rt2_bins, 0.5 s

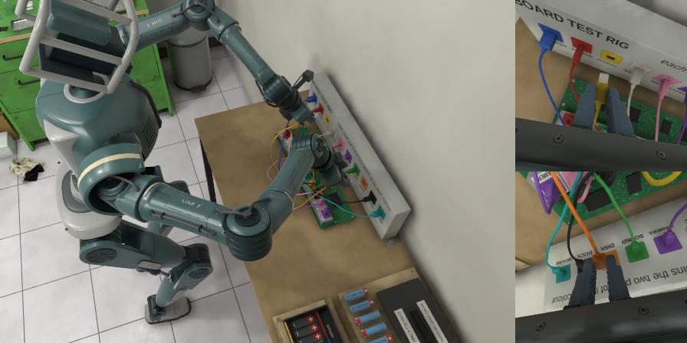R 593 -267 130, 56 -10 -82, 18 98 0, 15. L 594 -24 129, 56 10 -82, 16 -99 0, 15. Base. Camera 158 -799 1112, 19 53 -82, 94 -33 0

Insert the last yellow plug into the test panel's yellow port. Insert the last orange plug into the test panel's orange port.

0 145 128 104 127 129 159 255 145 128 105 128 129 98 255 128 128 128
